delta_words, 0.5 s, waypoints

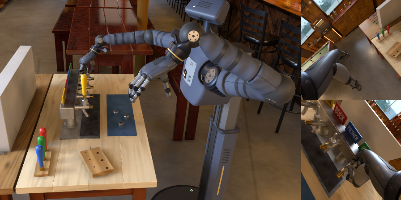R -342 792 1799, 0 100 0, -82 0 -58, 4, tips 18 33 106, 18 59 108, 6 43 70, -10 41 62, -22 40 56. L 29 441 869, 0 100 0, 98 0 20, 96, tips 15 12 123, 21 -106 124, 4 -106 125, -13 -107 122, -28 -104 102. Base. Camera 969, 3 47 88, 100 -6 0

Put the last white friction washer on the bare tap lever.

R down 1 open 12t499492500i499509500m500500502r500500501l500500501 L right 0 B500500500
